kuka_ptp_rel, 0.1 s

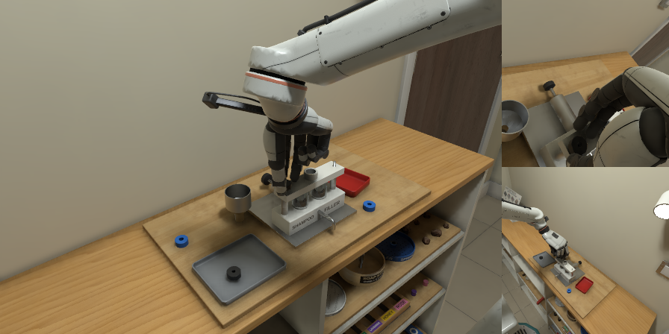R joints -24 3 115 -63 73 81, 557 78 151, 2 1 -100, 54 -84 0, 33, tips 21 39 177, 34 94 178, 9 94 178, -14 57 93, -30 55 85. Torso joints 504. Base. Camera 63 507 577, 70 -49 -52, -59 -81 -4

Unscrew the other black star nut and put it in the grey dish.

PTP_REL {A1 0.36, A2 3.75, A3 -5.06, A4 0.05, A5 8.71, A6 3.48}
GRIP(33.6)
